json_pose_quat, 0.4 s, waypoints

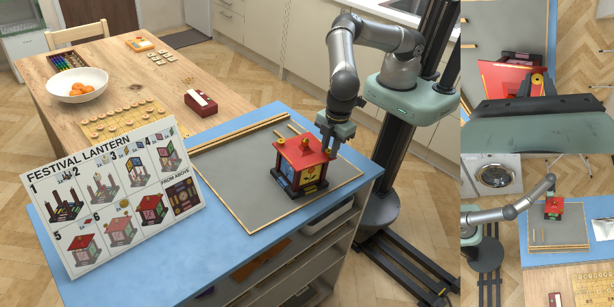R 669 195 159, 0 0 -100, -3 100 0, 23. Base. Camera 1401 706 858, -44 -62 -65, -82 58 1
{"arm": {"position": [0.669, 0.195, 0.159], "rotation": [0.002, 0.013, -1.000, 0.001], "gripper": 0.023}, "base": [0.000, 0.000, 0.000]}

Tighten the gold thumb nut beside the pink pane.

{"arm": {"position": [0.670, 0.195, 0.158], "rotation": [0.002, -0.190, -0.982, 0.000], "gripper": 0.000}}
